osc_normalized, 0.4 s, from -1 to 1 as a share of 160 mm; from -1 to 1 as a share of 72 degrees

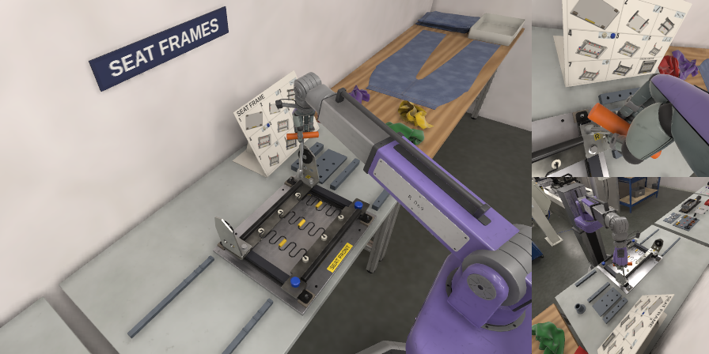R 718 -238 258, -17 20 -96, 63 -73 -27, 10, tips 12 32 121, 19 55 121, 4 58 122, -12 59 119, -27 60 108. Base. Camera 166 605 999, 47 -56 -68, -79 -61 -4

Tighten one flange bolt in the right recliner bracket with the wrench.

[0.009, -0.009, -0.003, -0.002, 0.000, -0.154, 1.00, 0.000, 0.000, 0.000, -0.002, 0.021, 0.017, 0.000, 0.000, 0.000, 0.000, 0.000, 0.000, 0.000, 0.000, 0.000, 0.000, 0.000, 0.000]
